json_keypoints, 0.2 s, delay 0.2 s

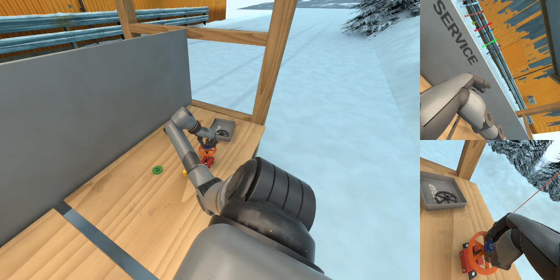R 400 -616 138, 1 -1 -100, -76 -66 0, 19, tips 11 29 122, 25 63 123, 6 66 124, -14 43 56. L 534 320 628, 31 -95 10, -92 -27 30, 96, tips 17 13 122, 29 -106 123, 6 -107 125, -18 -107 121. Base. Head -62 41. Camera 92 -74 706, 36 -67 -65, -88 -47 0
{"right": {"points": [398.7, -615.2, 257.7, 414.1, -603.3, 137.7, 385.0, -628.6, 137.7], "thumb": [10.6, 29.1, 122.3], "index": [25.0, 62.6, 123.5], "middle": [5.6, 65.6, 123.6], "ring": [-13.6, 42.9, 56.3]}, "left": {"points": [497.0, 433.7, 616.3, 481.0, 304.6, 645.1, 587.2, 335.8, 610.4], "thumb": [16.8, 12.7, 121.9], "index": [29.1, -106.0, 123.5], "middle": [5.6, -106.9, 124.6], "ring": [-18.0, -107.0, 121.0]}, "base": [0.0, 0.0, 0.000], "head": [-1.077, 0.707]}

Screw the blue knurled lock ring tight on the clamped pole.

{"right": {"points": [396.3, -616.5, 256.2, 407.1, -613.7, 136.2, 385.7, -617.5, 136.1], "thumb": [25.6, 64.0, 107.2], "index": [24.0, 50.1, 119.3], "middle": [5.6, 49.6, 116.5], "ring": [-13.5, 43.0, 56.1]}, "left": {"points": [495.9, 433.4, 616.8, 479.8, 304.2, 645.5, 586.0, 335.4, 611.0], "thumb": [16.8, 12.6, 122.0]}, "base": [0.0, 0.0, -0.001]}
